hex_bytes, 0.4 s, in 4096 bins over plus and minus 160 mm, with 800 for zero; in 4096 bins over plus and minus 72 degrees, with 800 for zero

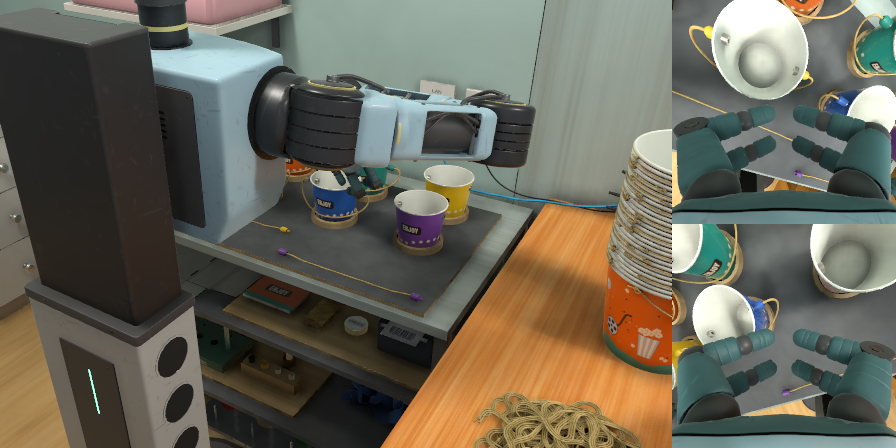R 43 576 1159, 15 92 35, 51 24 -82, 15, tips 19 -16 110, 19 16 109, -19 15 109, -19 -15 109. L -158 576 1278, 25 92 30, 97 -24 -5, 14, tips 19 15 109, 19 -15 109, -19 -16 109, -19 16 109. Base. Camera 707, 0 50 87, 100 -1 0

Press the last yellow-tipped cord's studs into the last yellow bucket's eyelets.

5B959782D80074D461DCD8008027F28008008008008008008008008007A552F7D6803749BA4DE5800800800800800800800800800800800800800800800
